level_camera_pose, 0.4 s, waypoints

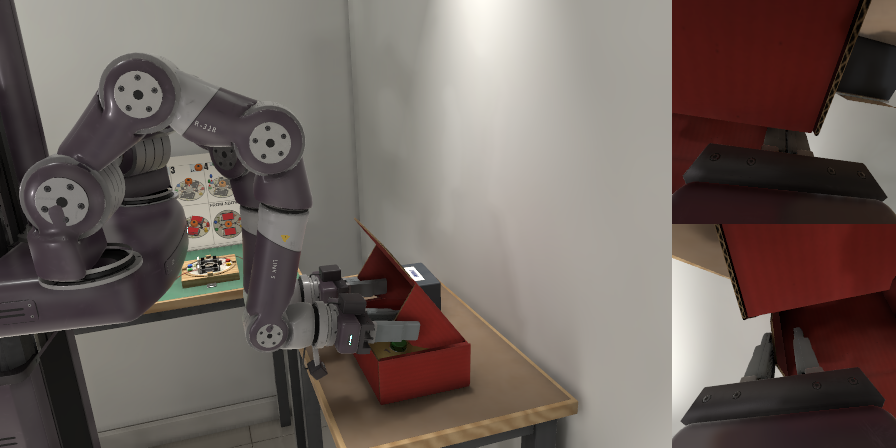R 84 419 772, 95 20 25, -26 -1 97, 28. L 54 430 957, 97 5 25, -25 0 97, 6. Base. Camera 543, -2 30 95, 100 7 0
R521605443595520525474499597028 L514608489597505525475500597006 B500500500

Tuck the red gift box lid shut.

R514600439583533545452501588028 L514608489597506525475500597000
